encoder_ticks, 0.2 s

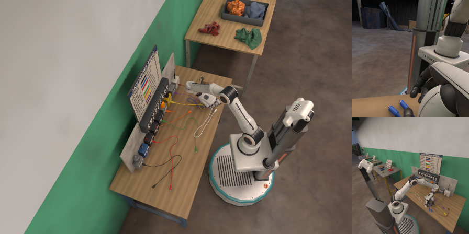R joints 48 42 87 -66 123 154, 253 -431 51, -45 -25 -86, -65 75 12, 14, tips 25 42 154, 25 91 156, 9 62 105, -14 57 93, -30 56 84. Torso joints 466. Base. Camera 560 721 1819, 2 -50 -87, -100 5 -5
2595,2522,3036,1301,3446,3800,14,25,42,154,25,91,156,9,62,105,-14,57,93,-30,56,84,466,0,0,2048

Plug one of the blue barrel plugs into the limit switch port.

2601,2535,3031,1299,3448,3799,14,25,42,154,25,91,156,9,62,104,-14,57,93,-30,56,84,466,0,0,2048
